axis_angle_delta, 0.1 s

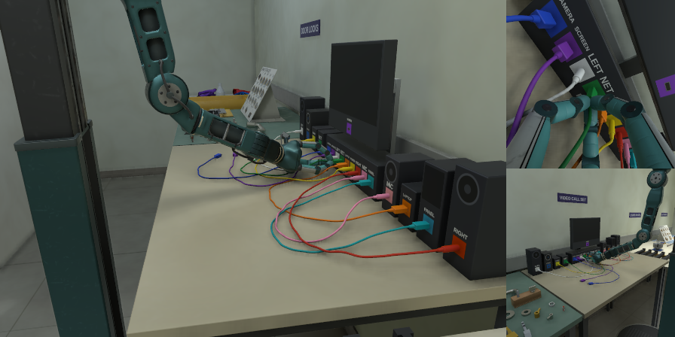R 565 56 895, 97 -13 -18, -2 -86 51, 1, tips 0 -9 151, 6 4 151, -8 5 151. Base. Camera 85 -891 1210, 25 92 -30, 96 -27 -3

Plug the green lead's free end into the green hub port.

position: -0.2 0.0 0.1; rotation: -0.17 -0.98 0.10 0.3; gripper: 0.0; thumb: 0.0 1.1 -0.6; index: -1.4 -0.8 -0.9; middle: 1.4 -0.8 -0.9
